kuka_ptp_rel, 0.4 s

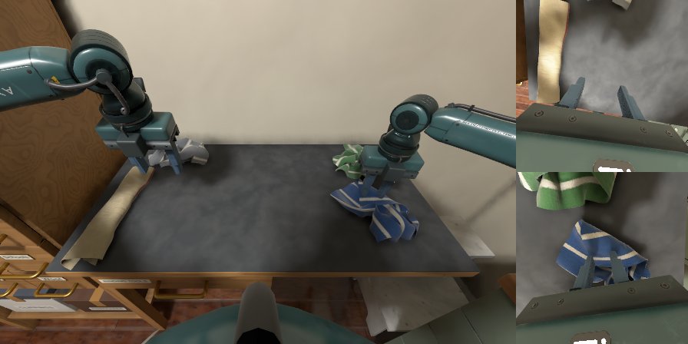R joints 84 56 -86 99 87 -90 53, 470 -288 901, -1 0 -100, -18 -98 1, 29. L joints 105 51 -93 114 -86 91 -117, 441 202 1009, 17 1 -99, 0 -100 -1, 60. Torso joints 356. Base. Head 0 42. Camera 113 0 1290, 74 0 -67, 0 -100 0

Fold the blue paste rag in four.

R: PTP_REL {A1 -1.62, A2 0.43, A3 -0.49, A4 1.04, A5 -1.18, A6 1.63, A7 0.67}
